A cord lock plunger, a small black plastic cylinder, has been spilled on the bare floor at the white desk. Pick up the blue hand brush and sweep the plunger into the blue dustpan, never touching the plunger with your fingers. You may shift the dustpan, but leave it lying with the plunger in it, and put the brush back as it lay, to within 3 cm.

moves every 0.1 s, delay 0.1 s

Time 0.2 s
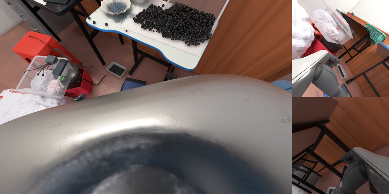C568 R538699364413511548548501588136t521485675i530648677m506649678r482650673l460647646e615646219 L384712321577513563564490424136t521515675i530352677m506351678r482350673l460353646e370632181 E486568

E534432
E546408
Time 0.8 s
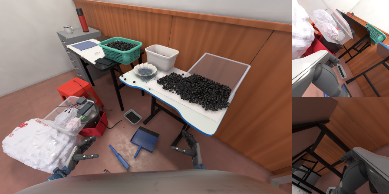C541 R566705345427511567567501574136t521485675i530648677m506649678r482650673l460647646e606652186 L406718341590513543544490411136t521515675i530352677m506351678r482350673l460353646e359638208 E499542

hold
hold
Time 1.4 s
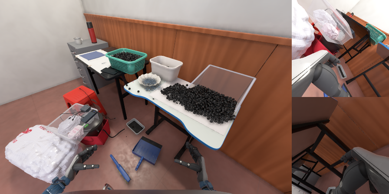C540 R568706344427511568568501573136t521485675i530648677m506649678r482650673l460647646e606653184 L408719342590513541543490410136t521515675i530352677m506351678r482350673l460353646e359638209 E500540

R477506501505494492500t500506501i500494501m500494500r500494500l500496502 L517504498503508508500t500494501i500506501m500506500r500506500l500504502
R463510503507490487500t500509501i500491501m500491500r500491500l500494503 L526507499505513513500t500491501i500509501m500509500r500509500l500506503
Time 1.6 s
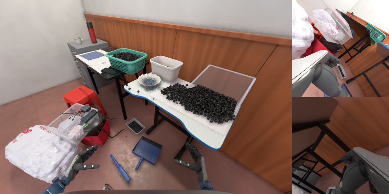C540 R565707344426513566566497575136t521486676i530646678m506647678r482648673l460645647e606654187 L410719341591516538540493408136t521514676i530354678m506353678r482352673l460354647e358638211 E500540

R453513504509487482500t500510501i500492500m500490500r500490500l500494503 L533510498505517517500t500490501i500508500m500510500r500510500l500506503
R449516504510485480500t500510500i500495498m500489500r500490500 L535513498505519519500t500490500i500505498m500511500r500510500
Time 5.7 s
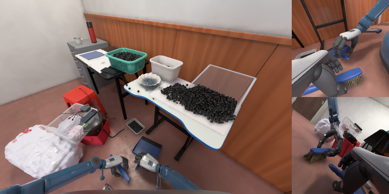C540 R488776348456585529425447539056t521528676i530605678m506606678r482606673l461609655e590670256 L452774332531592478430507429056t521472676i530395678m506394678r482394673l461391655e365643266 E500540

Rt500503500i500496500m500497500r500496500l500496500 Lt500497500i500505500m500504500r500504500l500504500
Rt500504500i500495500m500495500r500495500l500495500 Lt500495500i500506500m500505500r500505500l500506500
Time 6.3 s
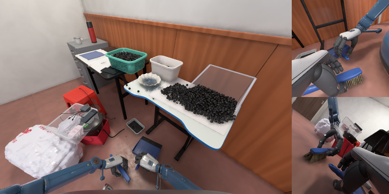C540 R488776348456585529425447539044t522533677i530598678m506599678r483599673l461602655e590670256 L452774332531592478430507429043t521467676i529404678m506401678r482401673l461399655e364643266 E500540

Rt500504500i500495500m500495500r500495500l500495500 Lt500496500i500506500m500505500r500505500l500505500
Rt500504500i500495500m500495500r500495500l500495500 Lt500496500i500506500m500505500r500505500l500505500
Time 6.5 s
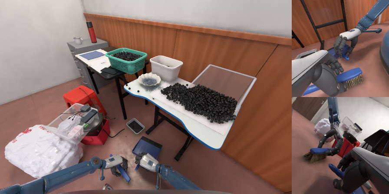C540 R488776348456585529425447539039t522535677i530595678m506596678r483595673l461599655e590670256 L452774332531592478430507429038t521465676i529408678m506405678r482404673l461402655e364643266 E500540

Rt500504500i500495500m500495500r500495500l500495500 Lt500501500i500503500m500505500r500505500l500505500
Rt500504500i500494500m500495500r500495500l500495500 Lt500501500i500501499m500505500r500505500l500505500
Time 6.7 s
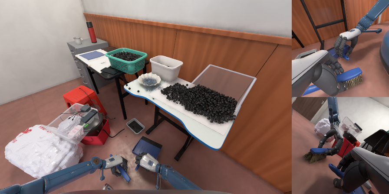C540 R488776348456585529425447539033t522538677i530592678m506593678r483592673l461595655e590670256 L452774332531592478430507429034t521464677i530409679m506408678r483407673l461405655e364643266 E500540

Rt500504500i500494500m500495500r500495500l500495500 Lm500505500r500505500l500505500
Rt500505500i500494500m500501500r500495500l500495500 Lt500498500i500502500m500501500r500505500l500505500
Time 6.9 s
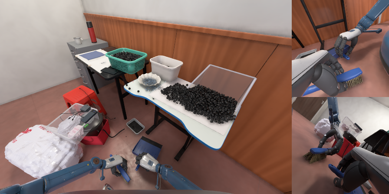C540 R488776348456585529425447539028t522540677i530589678m506590678r483589673l461592655e590670256 L452774332531592478430507429034t521466677i530410678m506411678r482411673l461409655e364643266 E500540

Rt499500500i500494500r500495500l500495500 Lt501486497i500508498m500502498r500503499l500504500
Rt500511497i500494498m500496499r500498499l500495500 Lt502473493i500514496m500505497r500503499
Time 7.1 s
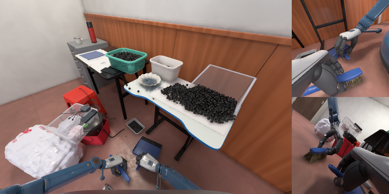C540 R488776348456585529425447539026t522541677i530586679m506590678r482587673l461589655e590670256 L452774332531592478430507429034t521466677i530411678m506411678r482413673l461412655e364643266 E500540

Rt502524492i500488495m500491497r500496499 Lt503464489i499518494m500508496r500504499
Rt503535488i499484493m500489496r500495498 Lt502466490i499518494m500508497
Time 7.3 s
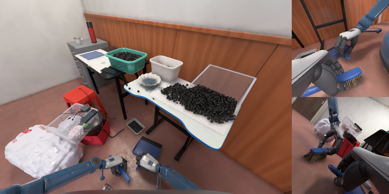C540 R488776348456585529425447539024t521542676i530585678m506588678r482586673l461586655e590670256 L452774332531592478430507429031t522463676i530412678m506412677r482413673l461413655e364643266 E500540

Rt503532489m500492497 L500496500t502466490i499519494m500509497l500502500
Rt503532489i499483494m500491497l500499500 L500493500r501505498
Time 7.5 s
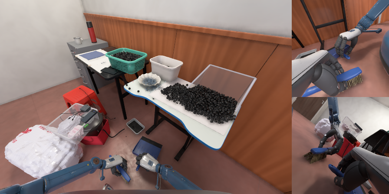C540 R488776348456585529425447539022t522543676i530585678m506587677r482586673l461585655e590670256 L452774332531592478430507429030t522463676i529411678m506412677r482413673l461413655e364643266 E500540

L500486500i499520493
L500479500
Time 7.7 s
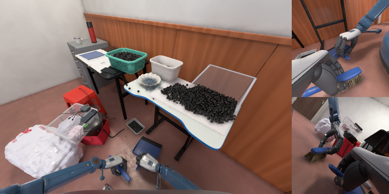C540 R488776348456585529424448539021t522544676i530585678m505587678r482586673l461584655e590669256 L452773332531592478430507429030t522463677i530411678m505412678r482414673l461414655e363641267 E500540

L500478501
L500487501
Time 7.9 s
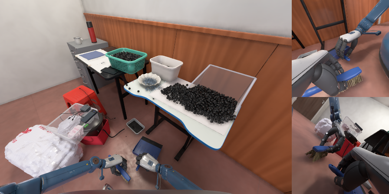C540 R488776348456585529424448539021t522544676i530585678m505587678r482586673l461584655e590669256 L452768332531593479430507429030t522463677i529411678m505412678r482414672l461415655e359637268 E500540

hold
hold
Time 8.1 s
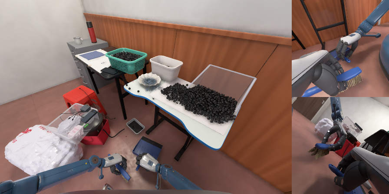C540 R488776348456585529424448539021t522544676i530585678m505587678r482586673l461584655e590669256 L452766332531593478430507429030t522463677i529411678m505412678r483414672l461415655e359637268 E500540

hold
hold
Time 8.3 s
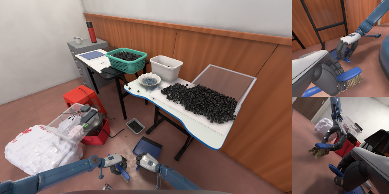C540 R488776348456585529424448539021t522544676i530585678m505587678r482586673l461584655e590669256 L452767332531592478430507429030t522463677i529411678m505412678r483414672l461415655e359637268 E500540

hold
L500498501t500466489m501508497r500503499l500501500
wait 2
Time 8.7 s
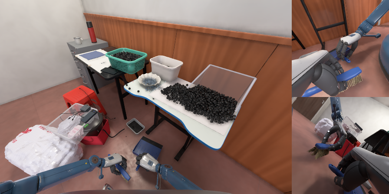C540 R488776348456585529424448539021t522544676i530585678m505587678r482586673l461584655e590669256 L452766332531592478430507429030t522463677i529411678m506412678r482414672l461415655e359637268 E500540

hold
R503499495500499501500 L497495509500494500500
R507498491500497501500 L492491518500488500500
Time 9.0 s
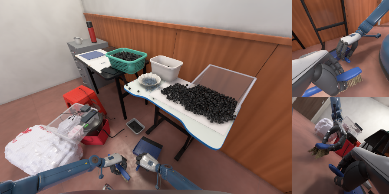C540 R488776347456585529424448539021t522544676i530585678m505587678r482586673l461584655e591669256 L452766332532592478430507429030t522463677i529411678m506412678r482414672l461415655e359637268 E500540

R510498488500494501500 L488489527500482501500
R511497487499493501500 L487489530500479501500
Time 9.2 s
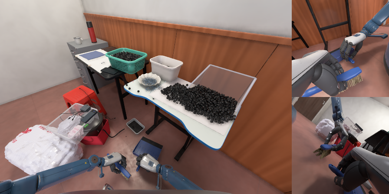C540 R490776345456585528423448537021t522544676i530585678m505587678r482586673l461584655e594669256 L450765338534592482439507421030t522463677i529411678m506412678r482414672l461415655e357634270 E500540

R513497486499492501500 L487489533501477500500
R515498484500490502500 L486492532501476500500
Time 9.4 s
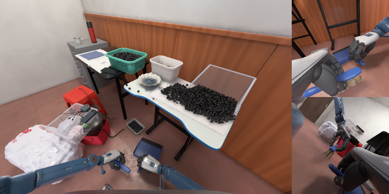C540 R492775342454585525421448533021t522544676i530585678m505587678r482586673l461584655e598667257 L448763345536592487452506412030t522463677i529411678m506412678r482414672l461415655e355630275 E500540

R517499482500488502500 L486495532500474500500
R517499482499487501500 L485497533500473501500
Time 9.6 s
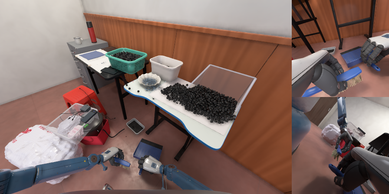C540 R495775338452585522419447526021t522544676i530585678m505587678r482585672l461584655e602666259 L445761352538592494469507405030t522463677i529411678m506412678r482414672l461415655e355626281 E500540

R517498483499487501500 L486498532500473502500
R518499484499486501500 L488499533500472502500
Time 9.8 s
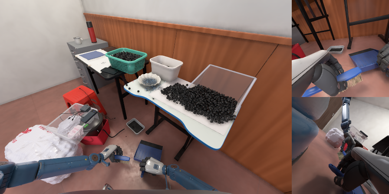C540 R499775334450585518417448519021t523544676i530585678m505586678r482585672l461584655e606664261 L442761360539592502489507401030t522463677i529411678m506412678r482414672l461415655e356625285 E500540

R518499484499485501500 L491499534500472501500t499466489l501501500
R517499486499485501500 L492499534500472501500e519511513
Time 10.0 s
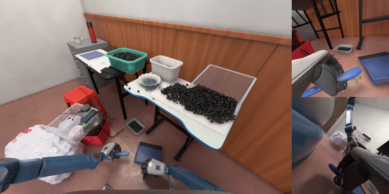C540 R502775330449585513415448510021t523544676i530585678m505586678r482584672l461584655e608662264 L439761367538592510510506401030t522463677i529411678m506412678r482414672l461415655e359627287 E500540

R516499487499485501500t500531489i499482493r501497499 L494499534500473502500e523513515
R517499488499484501500 L495498535500472502500e527515516
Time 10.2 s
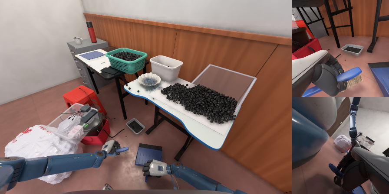C540 R506775327448585507415447502020t524544676i530586678m505585677r482584672l461584655e610661268 L437761375535592517530506405030t522463677i529411678m506412678r482413673l461415655e363629290 E500540

R518499489499484500500 L496499534500472502500e531517516
R517499490499484500500 L498499534500472501500e535519516
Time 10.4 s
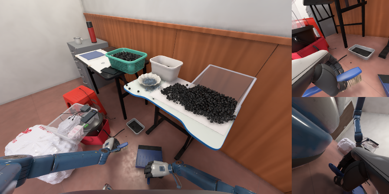C540 R510775324447585501415447492020t524544676i530586678m505585677r483584672l461584655e610659271 L436761383531592524549506413030t522463677i529411678m506412678r482413673l461415655e369633293 E500540

R516499492499484501500 L500501535500472501500e541521518
R516499493499484501500t498531489i499481493 L501503536500472501500e548522519
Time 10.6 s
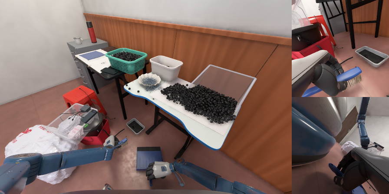C540 R513776321448585495417448483020t524544676i530586678m505585677r483584672l461584655e610658275 L435762391525592529566506425030t522463677i529411678m506412678r482413673l461415655e376637297 E500540

R516499494499484500500 L502506536500472502500e556522521
R515500496499485500500 L502510535500472502500e566521523
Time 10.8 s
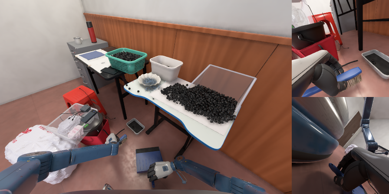C540 R517775319448585490419447474020t524544676i530586678m505585677r483584672l461584655e609657279 L434763399519592534579506440030t522463677i529411678m506412678r482413673l461415655e387641301 E500540

R512501498498487500500 L503512530500475501500e567517521
R508501499499490500500 L503509522500481501500e557511517
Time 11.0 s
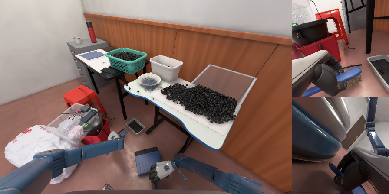C540 R520776318450585484422448466020t524544676i530586678m505585677r483584672l461584655e606656283 L434766406511592536590506456030t522463677i529411678m506412678r482413673l461415655e400644305 E500540

R504500500499493500500 L502504513500488501500
Rt497530490i499480493m501493497
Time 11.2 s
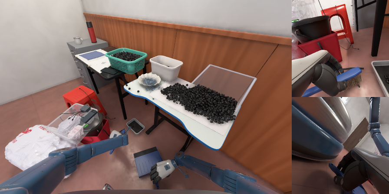C540 R522776318451585481424448461020t524545676i530587678m505585677r483584672l461584655e604656285 L434768411507592537594506468030t522463677i529411678m506412678r482413673l461415655e408645307 E500540

R500498501
R500499500500499501500 L501499499500500501500
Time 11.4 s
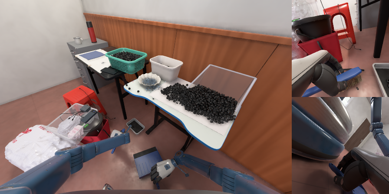C540 R522776318452585480424448461020t524545676i530587678m506585677r483584672l461584655e604655286 L434768411505593537595507470030t522463677i529411678m506412678r482413673l461415655e409645307 E500540

hold
hold
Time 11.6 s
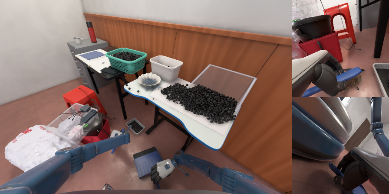C540 R522776318452585480425448460020t524545676i530587678m506586677r483584672l461584655e604655286 L434768411505593537595507470030t522463677i529411678m506412678r482413673l461415655e410646308 E500540

L500498500t498466489m500507498
Rt497524492i499483494m500494497r500497499
